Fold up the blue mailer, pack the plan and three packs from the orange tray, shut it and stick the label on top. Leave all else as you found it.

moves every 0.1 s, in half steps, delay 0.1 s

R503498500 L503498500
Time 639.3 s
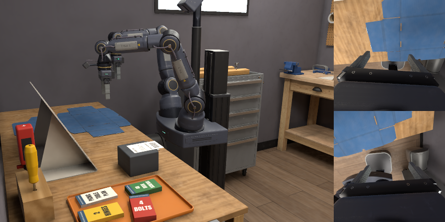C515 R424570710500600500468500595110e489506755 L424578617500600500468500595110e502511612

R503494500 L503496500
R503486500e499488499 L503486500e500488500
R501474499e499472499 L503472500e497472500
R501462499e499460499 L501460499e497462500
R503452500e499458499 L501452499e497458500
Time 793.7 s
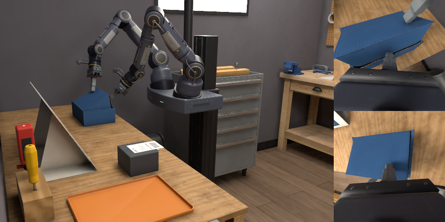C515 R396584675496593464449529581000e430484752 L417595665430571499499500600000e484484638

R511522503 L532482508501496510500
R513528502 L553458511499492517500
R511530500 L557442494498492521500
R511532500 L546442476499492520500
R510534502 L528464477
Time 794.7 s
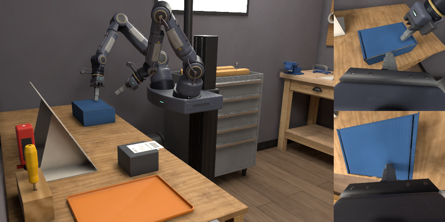C515 R399598676496593464449529581000e425488748 L429584663420559494492500600000e492479636

hold
R497470497507502493500 L497496459529468508530
R488440490512502486500 L492494418557438515500e513524428
R466436475513500485500 L490492398569428518500
R452456466513500485500 L490492401569428518500
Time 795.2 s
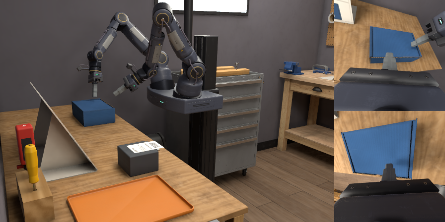C515 R397590674502595470451527583000e426487748 L428583652419556486465472589000e494481629

R441464459512500486500 L490492401570426517500
R443468462510500488500 L490494403569426515500
R467478479507500493500 L494494405567428517500
L498494404569428518500
L511494408560436518500
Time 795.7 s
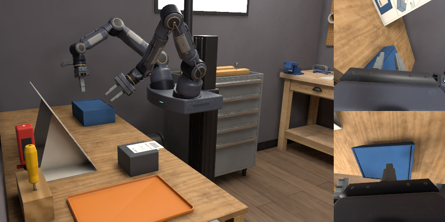C515 R384582666512597479454524585000e420495737 L426582624426559468434426514030e504484614

L522496406549444515500
L541500400529466514500
L558504398505490512500e577512459
L572506401495500510500
L579508405494502511500
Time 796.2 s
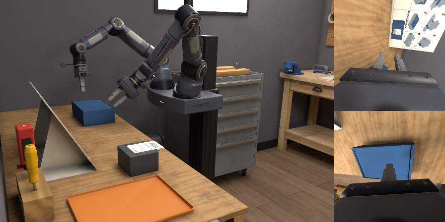C515 R384582666512597479454524585000e421495737 L436582597430560462448420471030e521485605

L581508408494500511500
L580508407494500511500
L580508404493500510500
L582508406493500510500
L579508408494500511500
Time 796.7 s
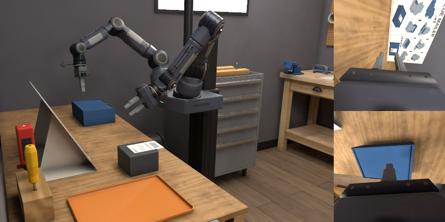C515 R384582666511597479454524585000e420495737 L458585571424551459455414476030e547491599

L580508407494500511500
L581508408494500511500
L579508411495500510500
L559504434495500507500
L541502454496500504500e594624519
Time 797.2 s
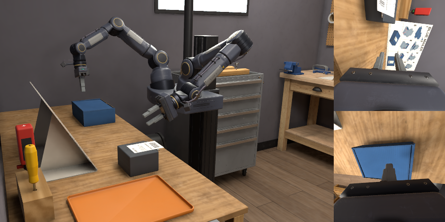C515 R384582666511597479454524585000e420495737 L478587546420541457464409479030e579512598

L531502466496500504500e581644523
Re496504504 L530502467e560640526
L531500469497500503500e534616525
L534500463497502506500e522612526
L555500436494500508500e509632530
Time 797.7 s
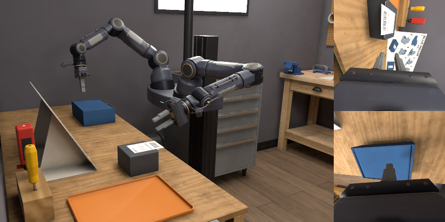C515 R384583666511597479454524585000e420496737 L487588536419538456467407482030e598547605

L560516420495500510500e486636521
L533538426497500508500e463608499
L501544445e455572484
L493528471e469536487
L498508491497500500500e490510495
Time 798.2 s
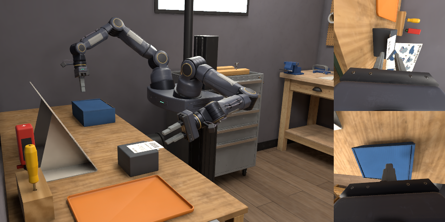C515 R384582666511597479454524585000e420496737 L496596518416531455473405484030e593577608

L501500499
hold
hold
hold
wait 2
R498500504 L500496506
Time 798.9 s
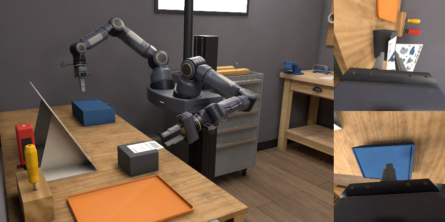C515 R384582666511597479454524585000e420496738 L496597517416531455473405485030e592578607

L498496507
hold
R501498504
hold
hold
L492500497
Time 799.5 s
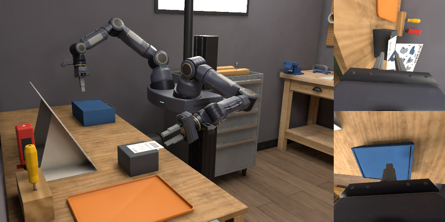C515 R384582666511597479454524585000e420496738 L495596518416531455473405485030e592578607

L481504491500498500500
L474506489
L472506488500500500495
L482506492
L493502498
